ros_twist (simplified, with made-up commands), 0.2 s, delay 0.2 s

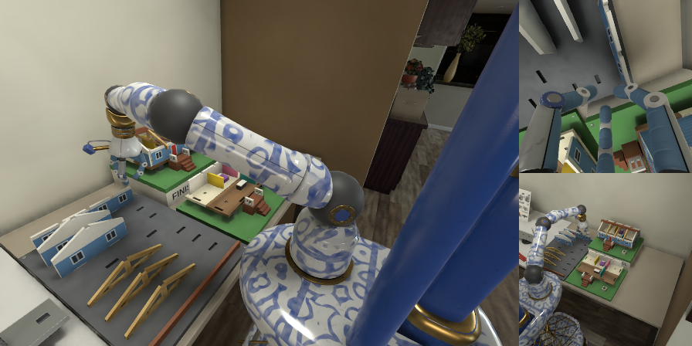R 686 44 133, 13 7 -99, 64 -76 3, 28, tips 0 -22 147, 19 11 147, -19 11 147. Base. Camera 27 415 558, 38 -77 -51, -88 -48 7

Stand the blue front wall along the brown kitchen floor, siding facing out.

twist: {linear: {x: 0.073, y: 0.133, z: -0.037}, angular: {x: -0.17, y: -0.17, z: 1.24}}
gripper: {position: 0.028}
thumb: {thumb_x: 0.000, thumb_y: 0.000, thumb_z: 0.000}
index: {index_x: 0.000, index_y: 0.000, index_z: 0.000}
middle: {middle_x: 0.000, middle_y: 0.000, middle_z: 0.000}
cmd_vel: {linear: {x: 0.000, y: 0.000}, angular: {z: 0.00}}
